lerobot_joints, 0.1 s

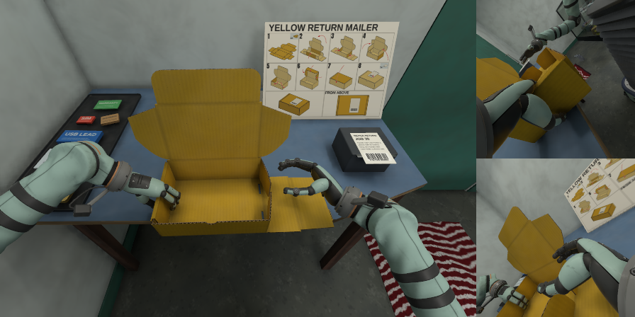R joints 15 28 -6 117 99 -44 51, 478 -102 912, -2 100 1, 100 2 0, 53, tips 12 7 105, 17 71 105, 3 72 105. L joints 39 55 -24 106 120 -83 -27, 463 175 817, 1 -16 -99, -6 98 -17, 14, tips 13 -29 103, 17 -55 105, 4 -56 104. Torso joints 172. Base. Head 0 35. Camera 191 -1 1286, 67 0 -74, 0 -100 0
{"right_j1.pos": 15.1, "right_j2.pos": 28.0, "right_j3.pos": -6.2, "right_j4.pos": 117.2, "right_j5.pos": 98.5, "right_j6.pos": -43.8, "right_j7.pos": 51.2, "right_grip.pos": 65, "right_thumb_x.pos": 12.5, "right_thumb_y.pos": 6.5, "right_thumb_z.pos": 104.6, "right_index_x.pos": 17.5, "right_index_y.pos": 71.5, "right_index_z.pos": 105.1, "right_middle_x.pos": 3.1, "right_middle_y.pos": 72.2, "right_middle_z.pos": 104.7, "left_j1.pos": 38.6, "left_j2.pos": 55.3, "left_j3.pos": -24.3, "left_j4.pos": 106.2, "left_j5.pos": 120.0, "left_j6.pos": -82.7, "left_j7.pos": -26.5, "left_grip.pos": 17, "left_thumb_x.pos": 13.2, "left_thumb_y.pos": -29.0, "left_thumb_z.pos": 102.5, "left_index_x.pos": 17.3, "left_index_y.pos": -55.2, "left_index_z.pos": 104.6, "left_middle_x.pos": 4.0, "left_middle_y.pos": -56.0, "left_middle_z.pos": 104.3, "t1.pos": 172.0, "forward.pos": 0.0, "left.pos": 0.0, "turn_left.pos": 0.0, "pan.pos": 0.1, "tilt.pos": 35.1}

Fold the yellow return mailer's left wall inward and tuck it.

{"right_j1.pos": 15.4, "right_j2.pos": 28.1, "right_j3.pos": -6.2, "right_j4.pos": 117.2, "right_j5.pos": 98.4, "right_j6.pos": -43.8, "right_j7.pos": 51.5, "right_grip.pos": 65, "right_thumb_x.pos": 12.3, "right_thumb_y.pos": 6.6, "right_thumb_z.pos": 104.7, "right_index_x.pos": 17.4, "right_index_y.pos": 70.9, "right_index_z.pos": 105.1, "right_middle_x.pos": 3.1, "right_middle_y.pos": 72.4, "right_middle_z.pos": 104.8, "left_j1.pos": 38.2, "left_j2.pos": 54.7, "left_j3.pos": -24.8, "left_j4.pos": 105.6, "left_j5.pos": 118.8, "left_j6.pos": -82.6, "left_j7.pos": -27.2, "left_grip.pos": 21, "left_thumb_x.pos": 13.2, "left_thumb_y.pos": -24.5, "left_thumb_z.pos": 104.0, "left_index_x.pos": 17.2, "left_index_y.pos": -55.7, "left_index_z.pos": 104.6, "left_middle_x.pos": 4.0, "left_middle_y.pos": -55.3, "left_middle_z.pos": 103.8, "t1.pos": 170.8, "forward.pos": 0.0, "left.pos": -0.1, "turn_left.pos": 0.0, "pan.pos": 0.1, "tilt.pos": 35.1}
